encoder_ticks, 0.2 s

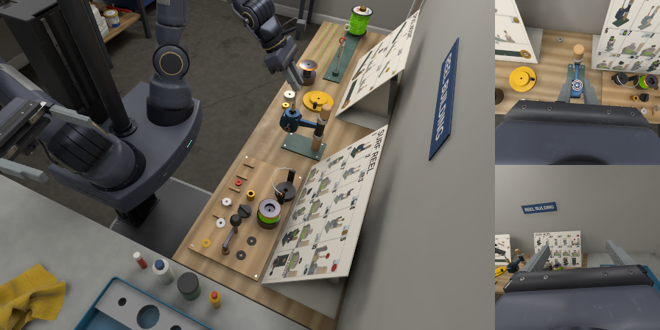R joints 15 -73 -20 136 32 46 114, 215 -309 413, 99 13 -7, 13 -99 -2, 110. L joints 33 -1 36 120 143 -29 24, 461 246 238, 60 -1 -80, -2 -100 0, 21. Torso joints 494. Base. Camera 624 -494 802, -24 57 -79, 91 41 2
2213,1222,1816,3591,2410,2574,3344,110,2419,2035,2459,3411,3672,1720,2321,21,494,0,0,2048

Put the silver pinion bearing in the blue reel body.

2213,1222,1816,3591,2410,2574,3344,110,2419,2079,2449,3445,3541,1769,2436,17,493,0,0,2048
